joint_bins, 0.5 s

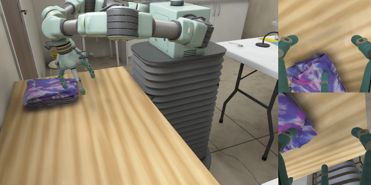R joints 104 20 -106 78 -99 108 -11, 522 -105 101, -22 0 -98, -84 -50 19, 124, tips 0 -70 146, 61 35 147, -61 35 147. L joints 105 19 -109 78 -95 105 110, 519 103 99, -23 0 -97, 0 100 0, 123, tips 0 70 146, 60 -35 147, -60 -34 146. Torso joints 264. Base. Camera 582 949 509, -31 -82 -49, -93 36 0

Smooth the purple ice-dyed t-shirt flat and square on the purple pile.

134 140 138 168 108 104 171 156 128 136 128 115 120 128 141 120 128 140 137 132 169 111 98 176 153 128 120 128 116 136 128 142 136 128 128 128 128 128
